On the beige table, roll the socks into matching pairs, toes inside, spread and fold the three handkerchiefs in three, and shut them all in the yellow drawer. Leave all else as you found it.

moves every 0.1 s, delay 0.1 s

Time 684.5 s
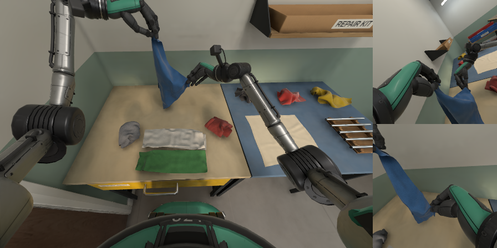C552 R505580374426567504495489599000t514545625i522553626m504551625r487547622l473549609e579581277 L472536375553582521423557469000t514453621i524448625m504444625r487451622l472449609e425558293 E500546

R502488507505503491500 L492503506500486501500
R502488508506504491500 L493504507500486501500
R502489508506504491500 L493504507500487501500
R502489508505503492500 L493505507500487500500
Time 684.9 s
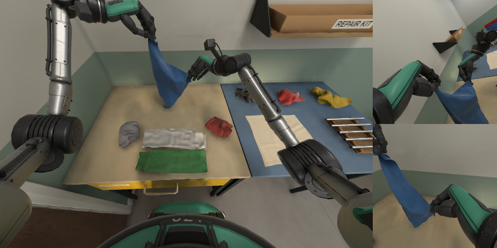C552 R506576377436575513498482598000t514545625i522553626m504551625r487547622l473549609e579579280 L468538378547583530430556455000t514453621i524448625m504444625r487451622l472449609e422562290 E500546

R502489508505503492500 L493505507500486500500
R501489509506503491500 L493505507500486501500
R501489509506504491500 L493504508500486501500
R501489509505504491500 L493505508500486501500
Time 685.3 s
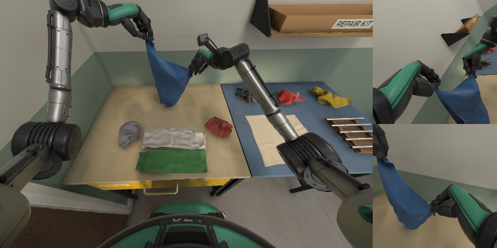C552 R507572381446581521499475597000t514545625i522553626m504551625r487547622l473549609e578576283 L465540381540583538440555442000t514453621i524448625m504444625r487451622l472449609e420566287 E500546

R500489509505504491500 L493505509500486500500
R500489510506503492500 L493505509500486500500
R501489511506503492500 L494506510500486500500
R501490511505503491500 L494507510500486501500
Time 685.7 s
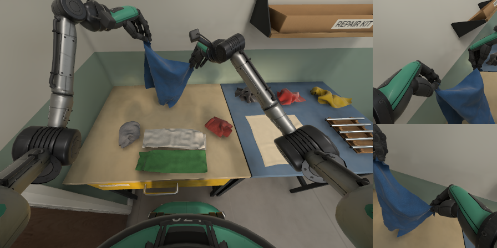C552 R508567386457585530501467595000t514545625i522553626m504551625r487547622l473549609e576572286 L462542385531584545453555431000t514453621i524448625m504444625r487451622l472449609e419568285 E500546

R501489512505504491500 L494506511500486501500
R500489512506504491500 L493507511500486500500
R500489513506503491500 L494507512501486500500
R500489513506503492500 L494508513501486500500
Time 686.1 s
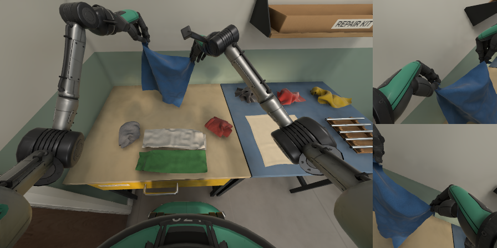C552 R509563391470587538501460592000t514546625i522553626m504551625r487547622l473549609e573568290 L459545390522584550467555423000t514453621i524448625m504444625r487451622l472449609e420570285 E500546

R500490514505503492500 L494507513500487501500
R500490514506504491500 L494508514500486501500
R500490515506504491500 L494508514500486501500
R499489515506504492500 L495508514500486500500
